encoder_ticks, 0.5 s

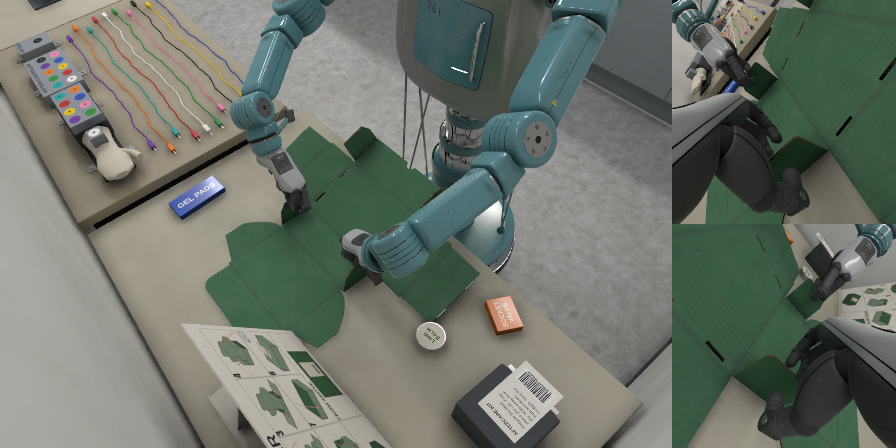R joints 71 8 -74 45 94 -55 -63, 587 -19 848, 9 -1 -100, 10 100 0, 22, tips 17 21 107, 17 73 108, 6 43 73. L joints 65 18 -36 35 77 -82 -94, 591 209 852, 7 -1 -100, 4 100 -1, 22, tips 16 -21 106, 17 -73 107, 6 -44 75. Torso joints 325. Base. Camera 907 596 1700, -34 -48 -81, -75 65 -8
2858,2144,1204,2557,3119,1422,1331,22,17,21,107,17,73,108,6,43,73,2783,2248,1639,2441,2920,1113,984,22,16,-21,106,17,-73,107,6,-44,75,325,0,0,2048

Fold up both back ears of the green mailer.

2856,2117,1219,2496,3144,1389,1255,22,17,21,106,17,73,108,6,43,77,2785,2237,1638,2411,2916,1125,965,22,16,-22,107,16,-73,107,6,-44,75,325,0,0,2048
